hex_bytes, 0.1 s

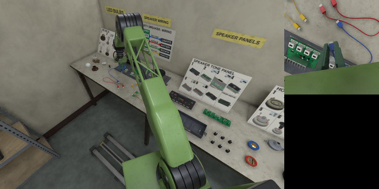R -200 695 951, 2 95 -31, -100 0 -5, 15. Base. Camera 785, 0 74 68, 100 0 0

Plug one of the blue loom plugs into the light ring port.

7BA8047D17E673B877FFF800800800
